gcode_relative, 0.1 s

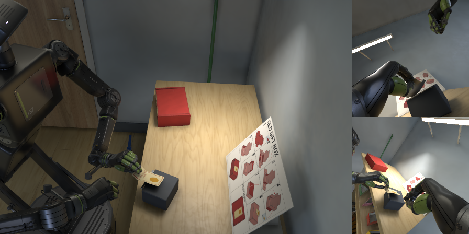R 483 -187 996, 24 48 -84, 40 74 54, 0, tips 16 43 122, 24 51 126, 6 49 125, -10 42 60, -21 40 55. L 488 -4 886, 95 -13 -27, -26 2 -96, 0, tips 15 -47 121, 21 -59 125, 5 -55 125, -10 -40 66, -21 -39 60. Base. Camera 861 -698 1888, -22 71 -67, 95 31 2

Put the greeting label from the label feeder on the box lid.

T1 G91 G1 X0.0 Y0.0 Z0.0 A0.0 B0.0 C0.0 S0.2
T2 G91 G1 X-2.0 Y1.1 Z11.3
